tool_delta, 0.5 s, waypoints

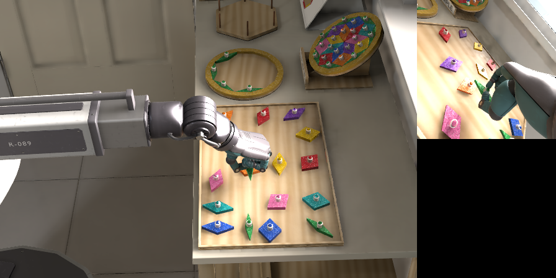R 43 1110 1083, 0 100 0, 95 0 31, 0, tips 18 36 104, 19 59 104, 7 33 78, -8 29 70, -17 31 62. Camera 1154, -3 68 73, 100 4 0

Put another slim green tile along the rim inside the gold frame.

R675596500500500483501t500501499i500497499m500500500r500500499l501500501
